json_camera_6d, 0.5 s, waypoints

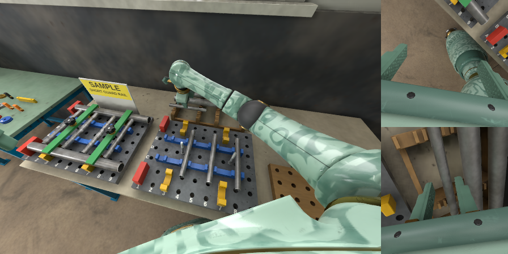R -21 -126 657, 7 33 94, 21 -93 31, 32. L -393 41 221, 1 64 77, 97 -21 16, 110. Base. Head -15 51. Camera 524, 0 -63 -77
{"right": {"position": [-0.021, -0.126, 0.657], "rotation": [-0.975, -0.176, 0.137, 0.211, -0.928, 0.307], "gripper": 0.032}, "left": {"position": [-0.393, 0.041, 0.221], "rotation": [-0.260, -0.744, 0.615, 0.965, -0.206, 0.160], "gripper": 0.110}, "base": [0.000, 0.000, 0.000], "head": [-0.261, 0.883]}

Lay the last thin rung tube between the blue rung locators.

{"right": {"position": [-0.017, -0.108, 0.710], "rotation": [-0.975, -0.177, 0.136, 0.211, -0.929, 0.305], "gripper": 0.032}, "left": {"position": [-0.393, 0.041, 0.221], "rotation": [-0.260, -0.744, 0.615, 0.965, -0.206, 0.160], "gripper": 0.110}, "base": [0.000, 0.000, 0.000], "head": [-0.261, 0.883]}
